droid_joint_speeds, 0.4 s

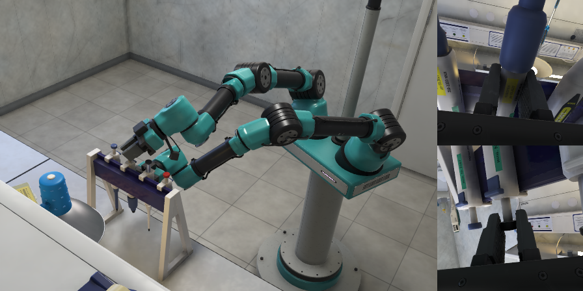R joints -25 69 39 -68 47 67, 938 29 340, 80 -19 -57, 23 97 0, 17. L joints -13 73 64 -141 63 136, 935 29 201, 92 39 0, -39 92 0, 24. Camera 1315 1055 1118, -46 -68 -57, -84 53 4

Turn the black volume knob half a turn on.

[0.08, -0.24, 0.42, 0.23, -0.63, -0.52, 1.00, 0.00, 0.00, 0.00, 0.00, 0.00, 0.00, 1.00]
